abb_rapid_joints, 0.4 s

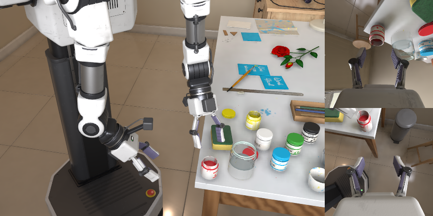R joints 106 -16 110 137 -49 1, 520 -40 93, 35 57 -74, 85 -53 0, 72. L joints 112 -19 117 -6 38 15, 537 139 106, 51 -12 -85, 18 98 -3, 64. Torso joints 736. Camera 1065 -378 748, -67 45 -58, 56 83 0
T_ROB_R: MoveAbsJ [106.3,-16.2,110.0,137.1,-48.6,0.5], vmax, fine, tool0;
T_ROB_R: g_MoveTo 71.6;
T_ROB_L: MoveAbsJ [112.3,-18.6,117.3,-5.8,38.2,15.0], vmax, fine, tool0;
T_ROB_L: g_MoveTo 64.1;
Set_torso [735.9];

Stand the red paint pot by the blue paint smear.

T_ROB_L: MoveAbsJ [111.5,-18.9,117.4,-6.4,40.3,10.9], vmax, fine, tool0;
